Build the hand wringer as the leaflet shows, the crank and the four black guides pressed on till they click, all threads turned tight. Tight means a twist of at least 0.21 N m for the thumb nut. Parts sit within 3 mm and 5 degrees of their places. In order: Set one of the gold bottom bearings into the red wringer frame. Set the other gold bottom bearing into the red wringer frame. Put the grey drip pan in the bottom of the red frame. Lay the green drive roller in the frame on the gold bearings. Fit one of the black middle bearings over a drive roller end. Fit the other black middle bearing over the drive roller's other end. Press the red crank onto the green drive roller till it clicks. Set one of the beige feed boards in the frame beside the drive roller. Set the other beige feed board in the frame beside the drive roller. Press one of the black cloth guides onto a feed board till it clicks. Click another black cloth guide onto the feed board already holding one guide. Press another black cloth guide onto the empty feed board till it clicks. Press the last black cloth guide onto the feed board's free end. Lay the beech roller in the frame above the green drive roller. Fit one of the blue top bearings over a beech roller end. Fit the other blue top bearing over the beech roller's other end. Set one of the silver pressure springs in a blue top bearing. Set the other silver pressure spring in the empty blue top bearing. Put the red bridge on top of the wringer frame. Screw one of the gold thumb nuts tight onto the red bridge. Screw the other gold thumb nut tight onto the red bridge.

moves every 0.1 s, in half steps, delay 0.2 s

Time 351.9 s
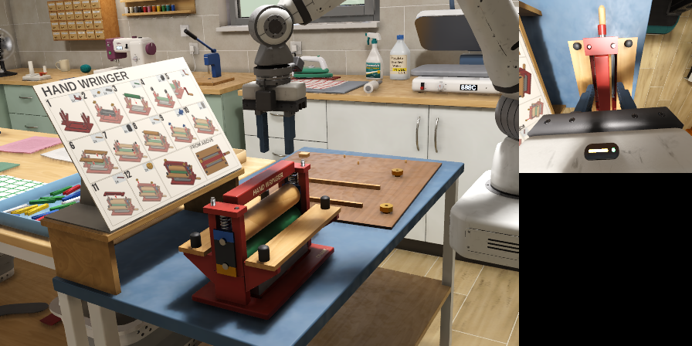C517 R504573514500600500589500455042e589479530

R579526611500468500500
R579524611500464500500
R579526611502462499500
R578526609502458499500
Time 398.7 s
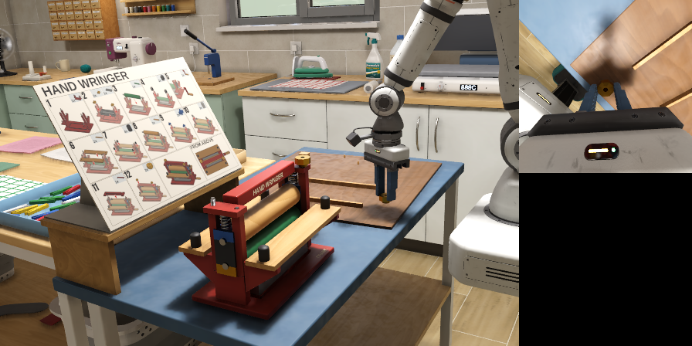C517 R565617565499600500455500589031e618483546

R435442390497436499500
R432450389497422499500
R430452390498412501500
R431454395498406501500
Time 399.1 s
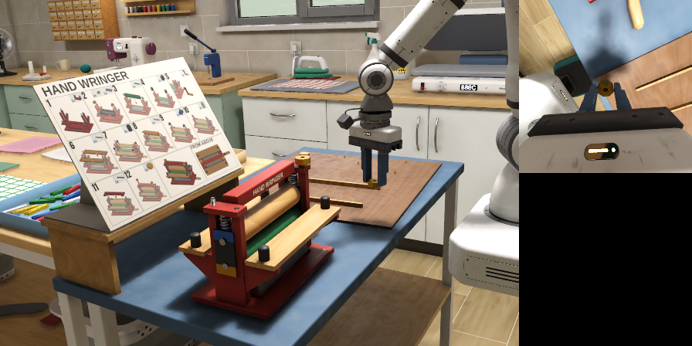C517 R554603546500600500431500573031e624482540

R431456402498402501500
R429460410499400498500
R426460417500400500500
R424460421498402501500
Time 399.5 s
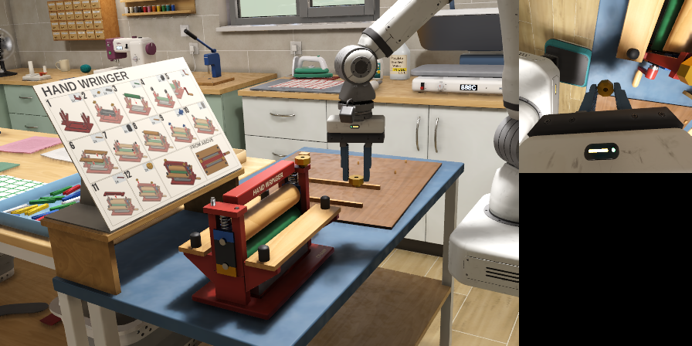C517 R540593525500600499401500517031e618483537

R419458424498402501500
R414458427498402501500
R406458430500402500500
R399454433500404500500
